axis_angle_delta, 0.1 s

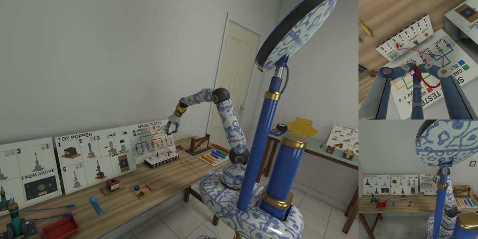R 594 21 235, 33 18 -93, 82 44 38, 11, tips 0 -19 147, 10 1 144, -11 2 144. Base. Camera -259 932 711, 61 -74 -29, -74 -66 13

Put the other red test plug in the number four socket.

position: 3.7 1.6 -3.1; rotation: 0.40 -0.71 0.58 12.2; gripper: 0.0; thumb: 0.0 0.0 0.0; index: -1.7 -0.1 -0.9; middle: 1.8 -0.2 -1.0
base: 0.0 0.0 0.0
